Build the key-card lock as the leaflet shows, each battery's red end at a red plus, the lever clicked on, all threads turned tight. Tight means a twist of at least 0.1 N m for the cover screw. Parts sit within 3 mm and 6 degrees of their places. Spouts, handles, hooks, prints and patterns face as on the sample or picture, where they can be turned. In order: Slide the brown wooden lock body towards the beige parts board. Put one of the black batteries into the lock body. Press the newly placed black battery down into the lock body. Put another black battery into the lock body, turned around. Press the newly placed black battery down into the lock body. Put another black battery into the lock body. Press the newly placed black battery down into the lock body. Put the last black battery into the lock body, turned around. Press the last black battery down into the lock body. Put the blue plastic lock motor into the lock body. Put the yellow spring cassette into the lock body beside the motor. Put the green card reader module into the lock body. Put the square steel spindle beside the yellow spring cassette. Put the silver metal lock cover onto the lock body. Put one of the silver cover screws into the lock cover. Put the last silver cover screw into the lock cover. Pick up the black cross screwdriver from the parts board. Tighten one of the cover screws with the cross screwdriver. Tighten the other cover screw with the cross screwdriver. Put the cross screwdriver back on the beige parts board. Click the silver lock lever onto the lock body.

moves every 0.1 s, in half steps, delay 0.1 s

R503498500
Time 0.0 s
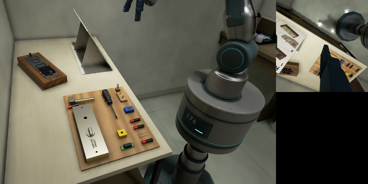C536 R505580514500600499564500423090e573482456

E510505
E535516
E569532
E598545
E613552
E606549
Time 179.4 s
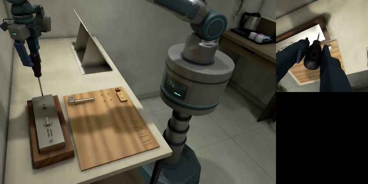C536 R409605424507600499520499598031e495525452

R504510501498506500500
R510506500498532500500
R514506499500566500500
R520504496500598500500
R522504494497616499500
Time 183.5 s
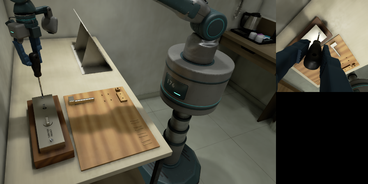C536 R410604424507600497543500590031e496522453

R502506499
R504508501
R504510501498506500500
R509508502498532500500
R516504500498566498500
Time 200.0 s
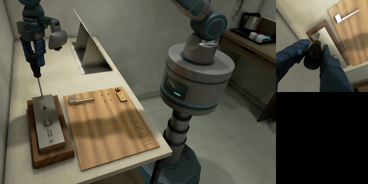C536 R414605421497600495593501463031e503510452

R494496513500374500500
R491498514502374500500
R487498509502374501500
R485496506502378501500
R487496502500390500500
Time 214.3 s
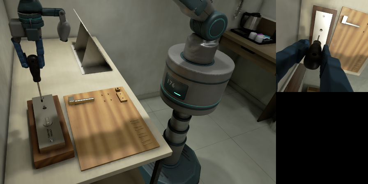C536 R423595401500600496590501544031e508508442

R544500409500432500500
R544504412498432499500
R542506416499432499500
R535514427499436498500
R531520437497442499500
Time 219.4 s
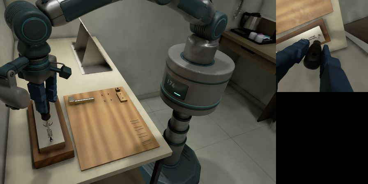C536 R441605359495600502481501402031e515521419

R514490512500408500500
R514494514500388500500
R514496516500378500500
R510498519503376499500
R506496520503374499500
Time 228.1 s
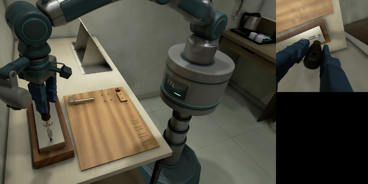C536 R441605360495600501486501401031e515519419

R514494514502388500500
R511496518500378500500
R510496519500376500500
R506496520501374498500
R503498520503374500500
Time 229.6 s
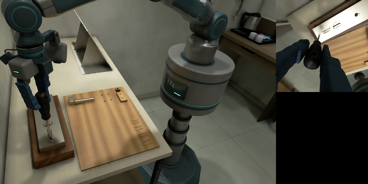C536 R438605368505600498525501597031e511521424

R502512502
R504514501500506500500
R508508501500532500500
R514508502500566500500
R518508500498598500500
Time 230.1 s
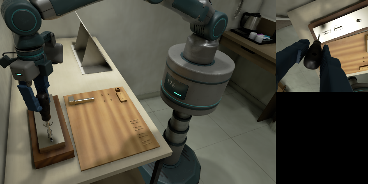C536 R438606368505600497523501597031e510521424

R521508498498616501500
R520508495497626499500
R519508490499628499500
R515508488498628499500
R512508485497626501500
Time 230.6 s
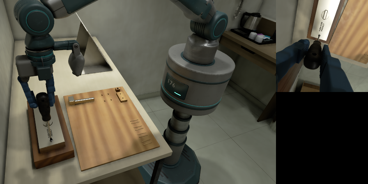C536 R442606367500600495593501536031e514514425

R508508485496626499500
R505508484496628500500
R499508484496628501500
R497508483498628501500
R492508485499626501500
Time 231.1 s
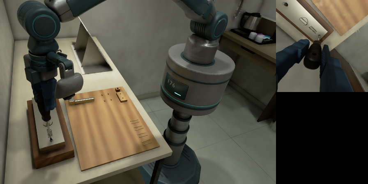C536 R444606363496600497574501433031e517513422

R491508489497624500500
R490508494497612503500
R490508498498592502500
R494508500498556502500
hold
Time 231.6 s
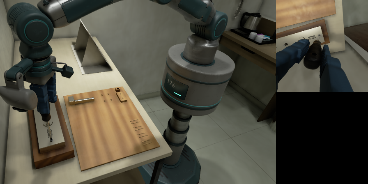C536 R441606359495600502485502401031e515521419

hold
hold
hold
R501498504500498500500
R503490503500490500500
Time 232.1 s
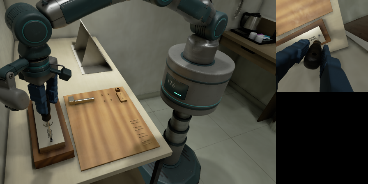C536 R441606359495600503475501403031e515522418

R508486506500466500500
R512484508500438500500
R514488512500408500500
R514494514500388500500
R511496518500378498500
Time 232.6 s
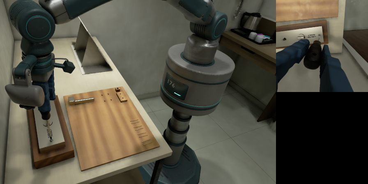C536 R442605360494600500516501401031e517516420

R510496519501374498500
R506496520500374500500
R503498520501374501500
R496498521503376501500
R492498520502376499500
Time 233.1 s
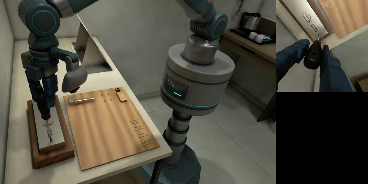C536 R444605365497600495595501468031e517510425

R490498515502374500500
R489496513502374500500
R487496508502374501500
R485496505500378500500
R487498502500390500500
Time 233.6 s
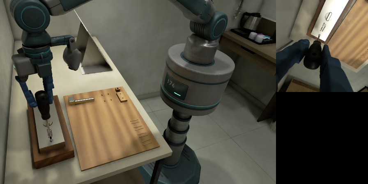C536 R440604368503600496571501570031e513515426

R488498500500410500500
R496502500501446502500
R500508500
R504510501
R504512501498506500500
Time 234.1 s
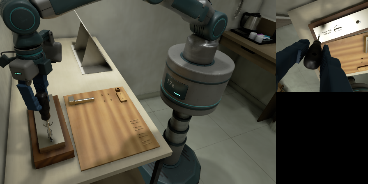C536 R437606368505600498515501599031e510522424

R507508503498532500500
R513506502498566500500
R516506500500598500500
R521506498500616500500
R520506495498624501500
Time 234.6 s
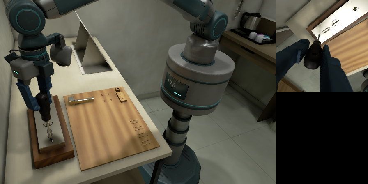C536 R439606368504600496552501585031e512518425

R520506492499626501500
R515506488497628501500
R512506485498628499500
R509506483496628499500
R505506484498628500500
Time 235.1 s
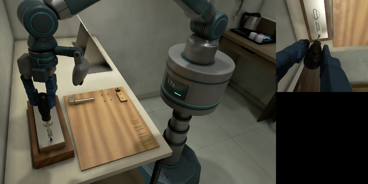C536 R443606366498600496600501493031e516512424

R501506483496628501500
R495506484497626502500
R493506487497626503500
R491506489497624500500
R488506493497612501500
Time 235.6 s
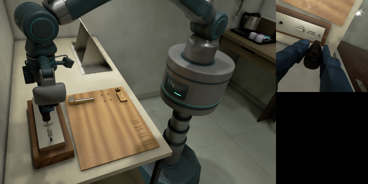C536 R443607361495600500538502408031e516516421

R489506496498592502500
R494506500498556502500
hold
hold
hold
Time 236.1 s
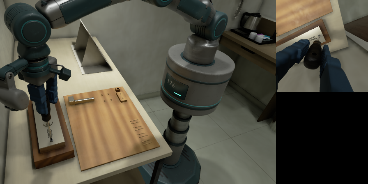C536 R441607359496600503475502403031e515522418

hold
R502498501500498500500
R505490503500490500500
R507486504500466500500
R512482507500438500500
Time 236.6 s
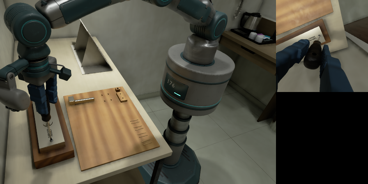C536 R441606359495600503480502402031e515522418

R514488512500408500500
R514494516500388500500
R511498520500376500500
R509496521501374498500
R506496520503374499500
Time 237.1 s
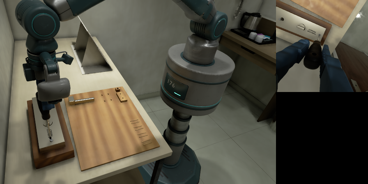C536 R443605362495600498555501417031e517513422

R502498520503374500500
R497498518502376499500
R491496518500376500500
R490496515500374500500
R489498513502374500500
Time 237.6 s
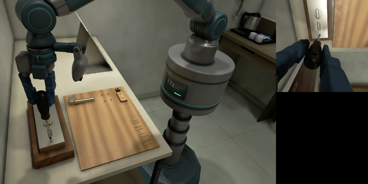C536 R442605367500600494597501522031e516511425

R486498510502374501500
R484498507502378501500
R486496503500390500500
R490498499500410500500
R495502498501446502500
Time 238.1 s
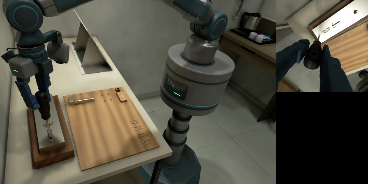C536 R438605368505600497531501595031e511519425

R500506500
R504510501
R504512501498506500500
R509506503498532500500
R513506502498566500500
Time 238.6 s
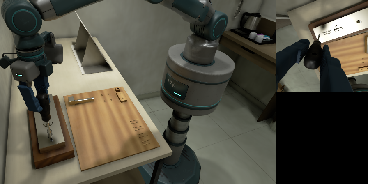C536 R438607368504600498518501598031e510521424

R516506500498598500500
R518506497498616501500
R520506495498624501500
R519506490497626500500
R516506487497628501500
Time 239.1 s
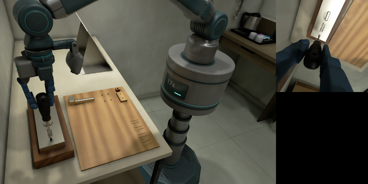C536 R442607367500600496589502546031e514514425

R512506485497628501500
R509506483496628501500
R505506484496626500500
R499504484496626501500
R496504484497628502500
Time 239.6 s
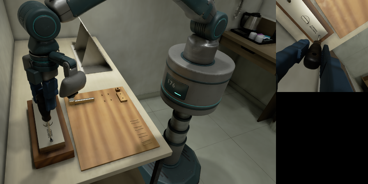C536 R444607363496600498581502442031e517513423

R492504485497628503500
R491504489498624503500
R488504493497610501500
R491504496498592502500
R494504500498556502500
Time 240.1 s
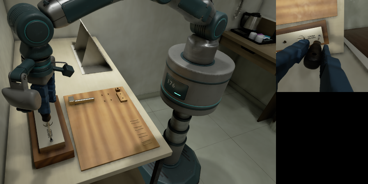C536 R441607360496600502492502400031e515520419

hold
hold
hold
R501496504500498500500
R503490503500490500500
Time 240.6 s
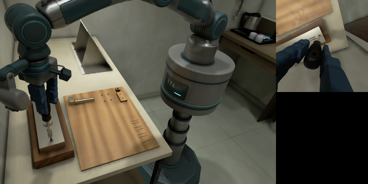C536 R441607359496600503476502403031e515522418

R505486505500466500500
R510484508500438500500
R514490512500408500500
R516494516500388500500
R513496518500378500500
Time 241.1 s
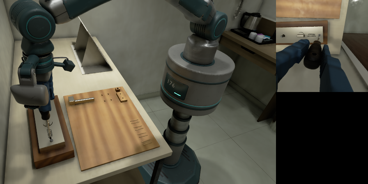C536 R442605361495600500526501403031e516517420

R510496519501376498500
R504498519503374499500
R500498520503374500500
R496498521502374499500
R494496519502376499500
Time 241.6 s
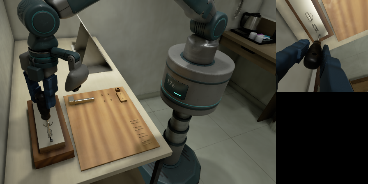C536 R443605365497600496598502479031e517511424

R490496515500374500500
R489496511500374500500
R484498509502374501500
R484498507502378501500
R487498502501390501500
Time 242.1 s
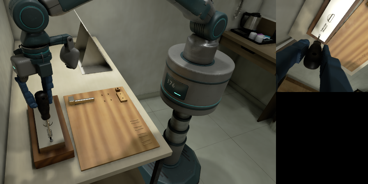C536 R440605368503600496571501570031e513515426

R490496499500410500500
R496502500500446500500
R500506500
R502510502
R504510501498506502500
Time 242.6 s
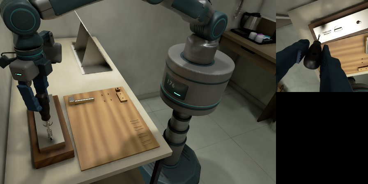C536 R437606368505600498515501599031e510522424

R509508503498532500500
R512506502498566500500
R516506500498598500500
R521506498498616501500
R520506495498624501500
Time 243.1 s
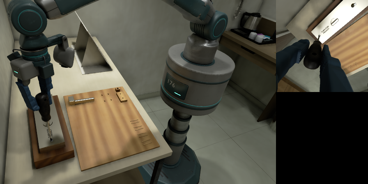C536 R440607368502600496561502579031e512518425

R519506490497626500500
R516506487498628499500
R512506485496628500500
R509506483496628501500
R505506484496628500500
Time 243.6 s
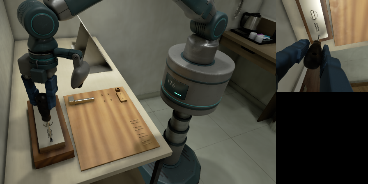C536 R443607365497600496598502482031e516513424

R501506483496628501500
R497506483497626502500
R494506484499626501500
R489506488497624500500
R488506493497612501500
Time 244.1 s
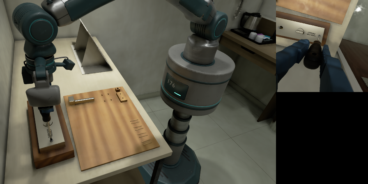C536 R443607360495600501528503404031e516517420

R491504496498592502500
R496506500498556502500
hold
hold
hold
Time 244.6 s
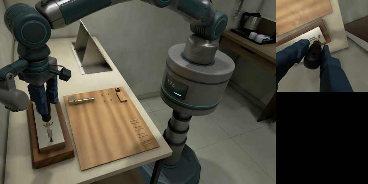C536 R441607359496600503475502403031e515522418

R501504502
hold
hold
R503498503498498501500
R503490503498490501500
